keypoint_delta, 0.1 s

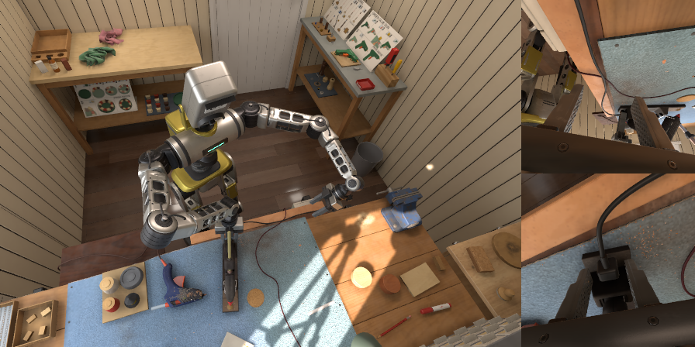R -37 1089 390, 2 96 -26, 100 0 10, 42. L 325 1022 521, -61 77 -16, 1 -20 -98, 60. Base. Camera 2030, 7 83 56, 100 -9 0

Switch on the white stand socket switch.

R500499500500500500500500500 L514508522509508499526518496 B500500500
